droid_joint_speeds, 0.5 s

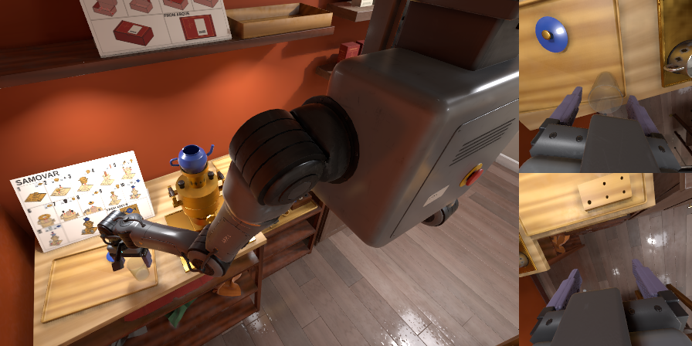R joints -15 5 -5 120 25 -96 -14, 367 -270 1028, 16 -1 -99, -7 -100 0, 94. L joints 14 10 34 61 1 -78 -67, 429 519 877, 0 0 -100, -51 -86 0, 82. Torso joints 663. Base. Camera -185 415 1732, 63 -40 -67, -51 -86 3

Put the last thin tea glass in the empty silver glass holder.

[0.00, 0.00, 0.00, 0.00, 0.00, 0.00, 0.00, 0.00, 0.03, 0.02, 0.00, -0.11, -0.01, 0.08, 0.00, 0.17, 0.000, 0.000, 0.000, 0.000]
